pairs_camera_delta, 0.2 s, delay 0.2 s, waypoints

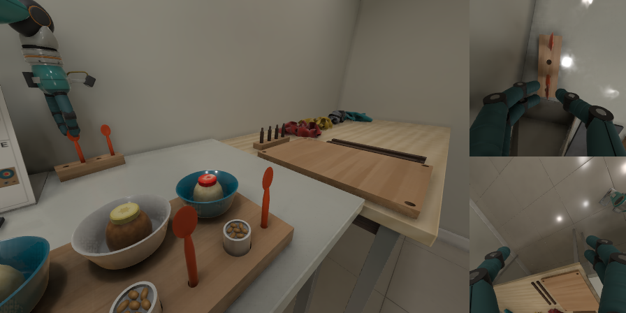R 529 -76 -144, 23 85 48, -96 29 -6, 112, tips 0 -65 145, 12 64 147, -12 63 147. L -426 -71 438, 1 92 38, 78 23 -58, 22, tips 0 20 146, 12 -19 146, -12 -19 147. Base. Head 19 22. Camera 222, 0 -93 -37

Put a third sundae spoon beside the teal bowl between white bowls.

R: position x=+0 y=-1 z=-1 grip=+1 thumb thumb_x=+0 thumb_y=+0 thumb_z=+0 index index_x=+0 index_y=+0 index_z=+0 middle middle_x=+0 middle_y=+0 middle_z=+0 | L: position x=+0 y=+8 z=+3 rotation rx=+0.0 ry=+0.2 rz=-0.5 grip=-1 thumb thumb_x=+0 thumb_y=+0 thumb_z=+0 index index_x=+0 index_y=+0 index_z=+0 middle middle_x=+0 middle_y=+0 middle_z=+0 | base forward=+0 left=+0 turn_left=+0.0 | head pan=-0.1 tilt=+0.0
